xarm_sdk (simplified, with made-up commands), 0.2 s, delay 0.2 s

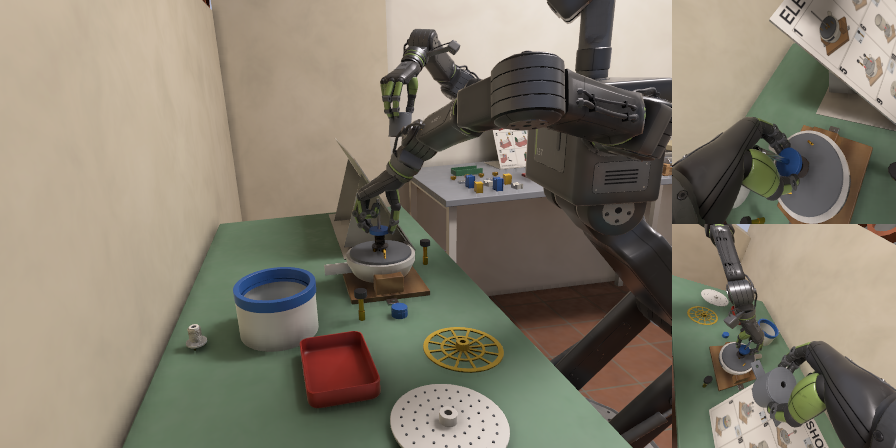R 413 -151 356, 11 15 -98, 63 76 19, 48, tips 15 15 124, 24 78 125, 6 79 125, -10 42 56, -22 42 51. L 491 67 133, 1 0 -100, -90 44 -1, 38, tips 15 -20 124, 24 -74 125, 7 -73 126, -10 -41 66, -21 -39 59. Base. Camera 535 1030 457, 5 -95 -31, -100 -3 -7
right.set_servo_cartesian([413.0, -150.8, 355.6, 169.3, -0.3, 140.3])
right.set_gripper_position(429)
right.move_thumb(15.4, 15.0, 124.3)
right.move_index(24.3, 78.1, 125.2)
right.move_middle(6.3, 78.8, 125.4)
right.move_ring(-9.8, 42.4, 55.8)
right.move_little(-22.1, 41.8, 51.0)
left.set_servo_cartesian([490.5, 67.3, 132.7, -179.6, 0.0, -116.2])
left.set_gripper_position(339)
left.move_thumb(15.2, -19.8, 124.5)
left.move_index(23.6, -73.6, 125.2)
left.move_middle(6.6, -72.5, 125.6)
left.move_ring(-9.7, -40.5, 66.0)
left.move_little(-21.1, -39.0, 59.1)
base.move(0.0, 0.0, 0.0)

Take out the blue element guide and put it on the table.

right.set_servo_cartesian([413.0, -150.8, 355.8, 169.2, -0.3, 140.3])
right.set_gripper_position(299)
right.move_thumb(16.9, 36.6, 120.2)
right.move_index(22.9, 66.8, 123.4)
right.move_middle(6.2, 67.5, 122.1)
right.move_ring(-10.0, 41.9, 56.1)
right.move_little(-21.7, 41.8, 51.0)
left.set_servo_cartesian([490.4, 67.9, 167.0, -179.6, 0.0, -116.2])
left.set_gripper_position(193)
left.move_thumb(15.7, -34.3, 122.0)
left.move_index(22.6, -66.3, 124.2)
left.move_middle(5.6, -65.9, 123.2)
left.move_ring(-9.7, -40.5, 60.8)
left.move_little(-20.0, -39.5, 55.6)
base.move(-0.1, 0.0, 0.0)
